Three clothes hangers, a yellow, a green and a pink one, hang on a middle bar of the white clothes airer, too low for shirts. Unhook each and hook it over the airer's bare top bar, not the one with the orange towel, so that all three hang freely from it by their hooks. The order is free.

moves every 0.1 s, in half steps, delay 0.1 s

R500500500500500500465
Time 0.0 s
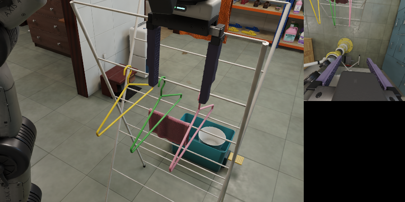C536 R516555339500600500586500448080e453527326

R501512507
R503528520
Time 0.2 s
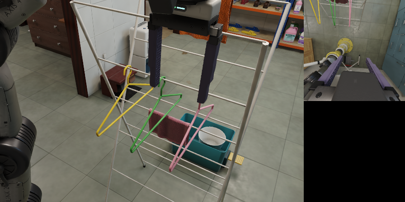C536 R516555339500600500586500448068e453527326

R508546533501500498500
R510560541503500499500
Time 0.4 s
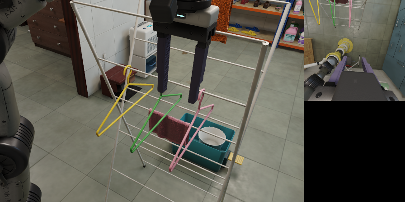C536 R516559342500600500586500448045e452527326

R511570548503500499500
R513578554503500499500
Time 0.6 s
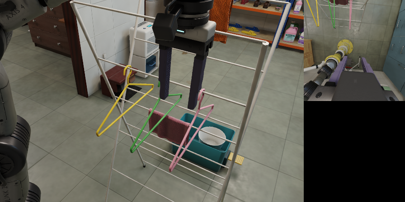C536 R517566347500600501586500448045e451527326

R514584556504500497500
R515586559
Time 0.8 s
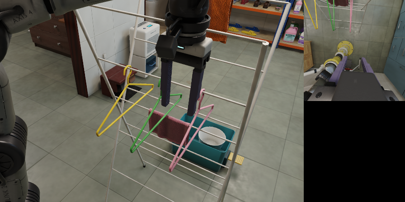C536 R518573351501600501586500448045e451527327

R515586559503500499500
R516588557503500499500
